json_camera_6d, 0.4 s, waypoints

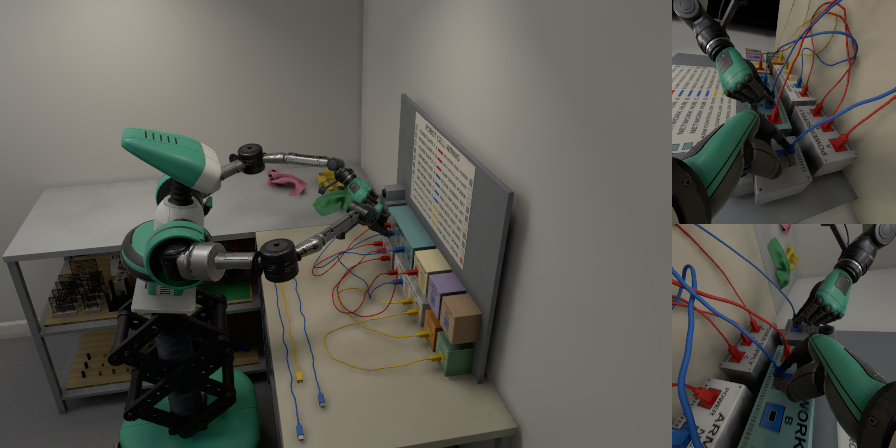R 171 28 1859, 67 55 50, -20 -51 84, 1, tips 16 36 124, 16 59 125, 6 45 63, -10 43 56, -22 42 51. L 140 -44 1991, 68 59 43, -18 -44 88, 2, tips 16 -35 124, 16 -58 126, 7 -45 63, -10 -43 56, -22 -42 51. Base. Camera 1091, -1 -88 -48
{"right": {"position": [0.171, 0.028, 1.859], "rotation": [-0.717, 0.658, 0.232, -0.199, -0.511, 0.836], "gripper": 0.001, "thumb": [0.016, 0.036, 0.124], "index": [0.016, 0.059, 0.125], "middle": [0.006, 0.045, 0.063], "ring": [-0.010, 0.043, 0.056], "little": [-0.022, 0.042, 0.051]}, "left": {"position": [0.140, -0.044, 1.991], "rotation": [-0.709, 0.678, 0.195, -0.177, -0.438, 0.881], "gripper": 0.002, "thumb": [0.016, -0.035, 0.124], "index": [0.016, -0.058, 0.126], "middle": [0.007, -0.045, 0.063], "ring": [-0.010, -0.043, 0.056], "little": [-0.022, -0.042, 0.051]}, "base": [0.000, 0.000, 0.000]}

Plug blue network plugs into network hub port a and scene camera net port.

{"right": {"position": [0.187, 0.031, 1.860], "rotation": [-0.716, 0.658, 0.235, -0.194, -0.510, 0.838], "gripper": 0.000, "thumb": [0.019, 0.069, 0.107], "index": [0.023, 0.025, 0.106], "middle": [0.006, 0.045, 0.063], "ring": [-0.010, 0.043, 0.056], "little": [-0.021, 0.042, 0.051]}, "left": {"position": [0.155, -0.046, 1.999], "rotation": [-0.707, 0.681, 0.192, -0.184, -0.439, 0.880], "gripper": 0.000, "thumb": [0.020, -0.070, 0.106], "index": [0.023, -0.022, 0.106], "middle": [0.007, -0.045, 0.063], "ring": [-0.010, -0.044, 0.055], "little": [-0.021, -0.041, 0.051]}, "base": [0.000, 0.000, 0.000]}
